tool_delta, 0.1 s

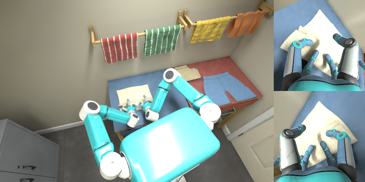R 17 1024 575, -20 55 81, 8 83 -55, 51, tips 0 -53 123, 31 0 123, 0 12 123, -32 0 123. L -110 1026 544, -20 56 80, -10 -83 56, 50, tips 0 53 123, 31 0 123, 0 -11 123, -32 0 123. Base. Camera 1868, -4 83 56, 100 5 0

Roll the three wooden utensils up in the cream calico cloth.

R500502502500500500501i500500500m500501500r499500501 L500497502500500500501t500499500i500500500m500498500r500500500 B500500500
